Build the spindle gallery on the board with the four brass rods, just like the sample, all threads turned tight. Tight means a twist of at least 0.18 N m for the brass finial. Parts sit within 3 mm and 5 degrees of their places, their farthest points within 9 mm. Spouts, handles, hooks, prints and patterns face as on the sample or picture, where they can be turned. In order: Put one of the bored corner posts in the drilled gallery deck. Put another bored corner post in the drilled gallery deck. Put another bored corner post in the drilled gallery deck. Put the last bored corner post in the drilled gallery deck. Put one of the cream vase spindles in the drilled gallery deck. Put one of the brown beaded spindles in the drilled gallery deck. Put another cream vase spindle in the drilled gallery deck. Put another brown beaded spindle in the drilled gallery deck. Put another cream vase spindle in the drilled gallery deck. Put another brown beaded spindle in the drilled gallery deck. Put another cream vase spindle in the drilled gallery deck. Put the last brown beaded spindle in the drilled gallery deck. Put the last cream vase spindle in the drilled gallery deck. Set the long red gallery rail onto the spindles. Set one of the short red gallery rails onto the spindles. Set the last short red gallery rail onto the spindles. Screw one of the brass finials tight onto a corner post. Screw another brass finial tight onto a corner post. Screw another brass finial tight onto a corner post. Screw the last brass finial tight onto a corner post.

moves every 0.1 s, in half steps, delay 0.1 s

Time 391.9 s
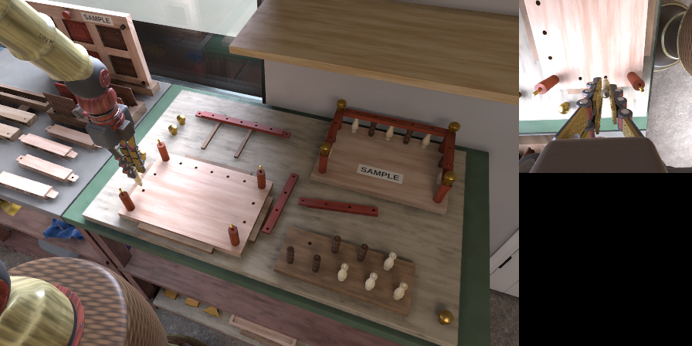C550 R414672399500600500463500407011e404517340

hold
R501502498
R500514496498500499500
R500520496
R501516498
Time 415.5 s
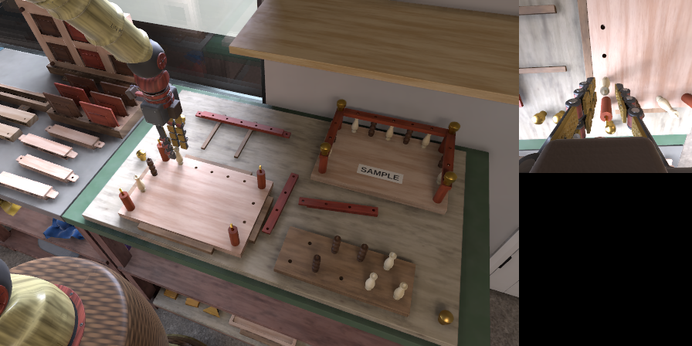C550 R436677423500600500463500407032e416528358

R527452470
R550470451
R569488438500500500500
R577498428
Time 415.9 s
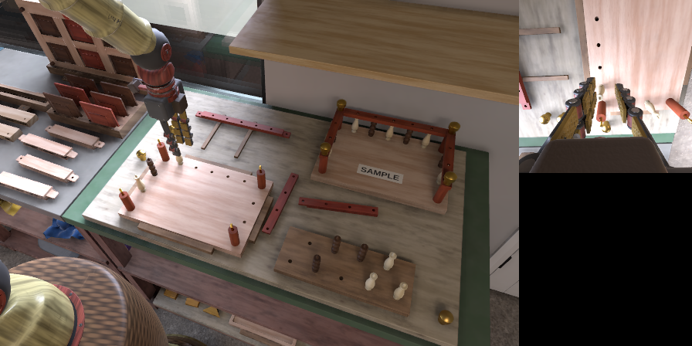C550 R444669415500600500463500407032e417522350

R579500424
R579498424
R577500424
R576500425
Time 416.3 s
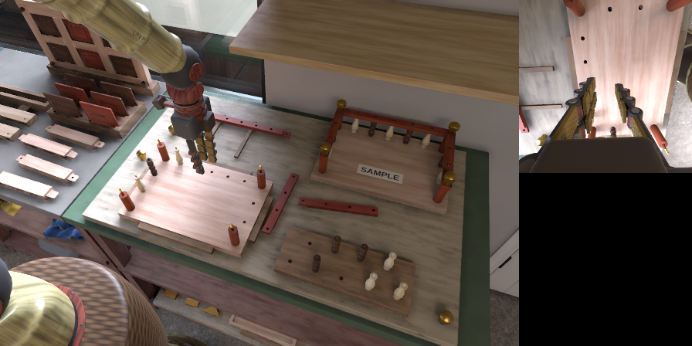C550 R461669400499600501463500407032e424520342

R576500425
R578498426
R579498424
R576498425
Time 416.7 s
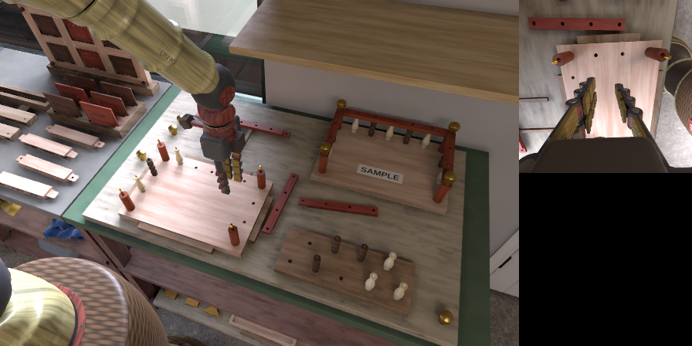C550 R478670384499600501463500407032e432520335

R576498425
R576498425
R576498425
R578500426
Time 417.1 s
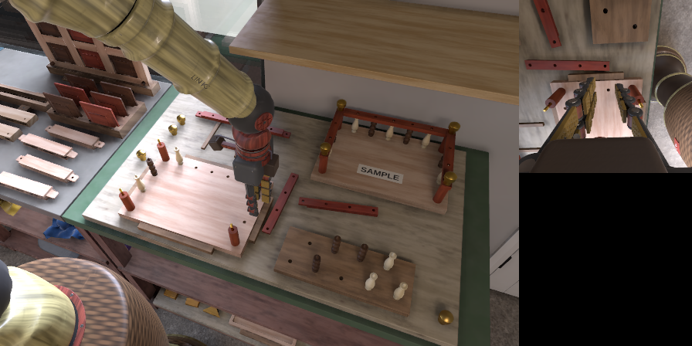C550 R494670368499600501463500407032e439520328

R578500426
R578498426
R576498425
R569498431
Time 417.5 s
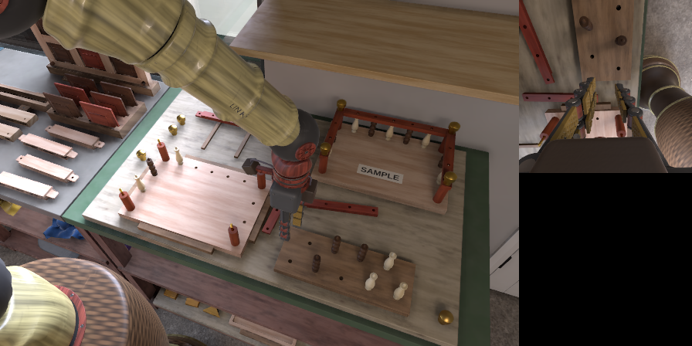C550 R509670354499600501463500407032e448522322

R560498438
R546496456
R529498471
R512498486
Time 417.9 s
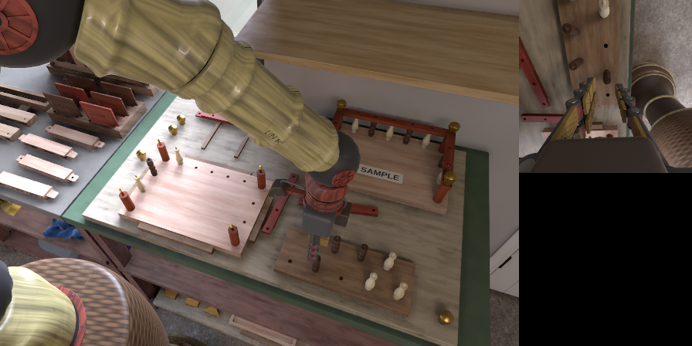C550 R523670341499600501463500407032e455525317

R502496496499500497500
R498496499
hold
hold
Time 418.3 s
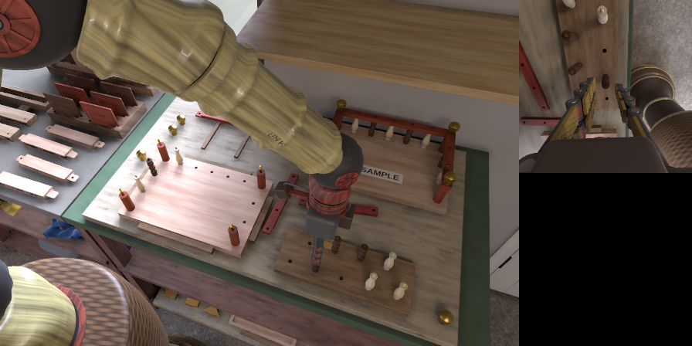C550 R524670340500600500463500407032e456525316

hold
hold
R496496498
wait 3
R496510498
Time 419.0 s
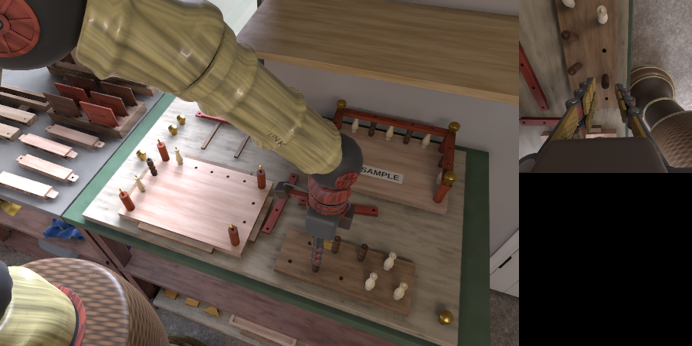C550 R524670340500600500463500407032e456525316

R496524498
R496536498
R498540499500500500475
R496532498
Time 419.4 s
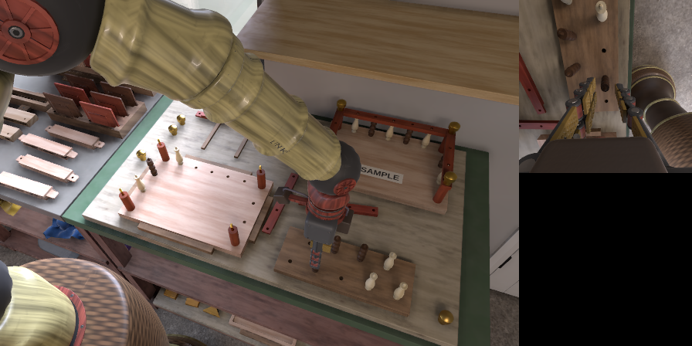C550 R524675340500600500463500407032e458528317

R496520498
R496506498
hold
R499496497
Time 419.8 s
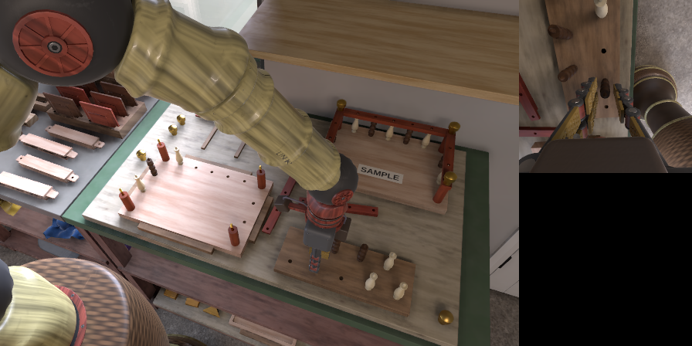C550 R524681340499600500463500407027e461531318

hold
hold
R498492499
R498476499
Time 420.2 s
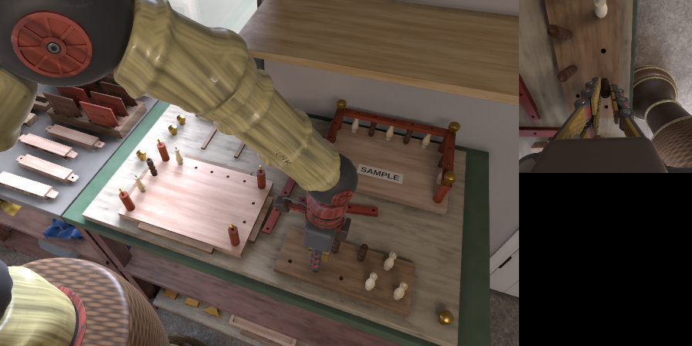C550 R524681340499600500463500407014e461531318

R496458500
R485448511
R470452526
R451470547
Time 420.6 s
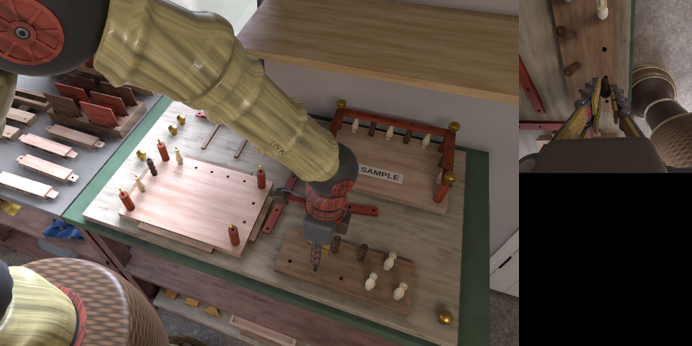C550 R523674341500600500463500407014e457527317

R435490564e472484532
R426498574
R424498575
R423500572
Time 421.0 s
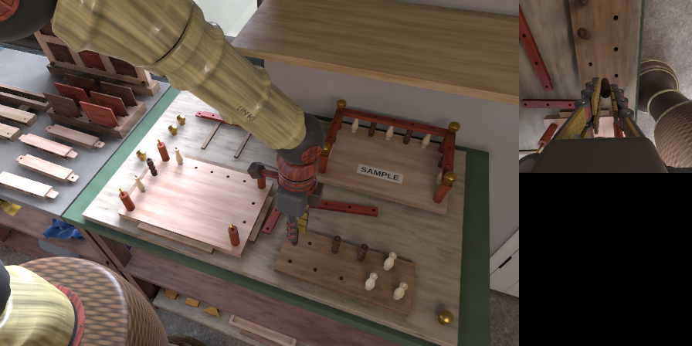C550 R512671352500600499463499407014e449522323

R425498573
R424496575
R424498575
R424500575
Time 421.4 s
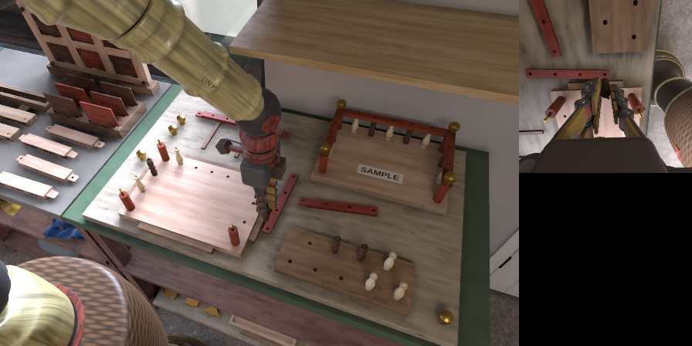C550 R494671370500600499463499407014e441521330

R424500575
R424498575
R424498575
R424498575
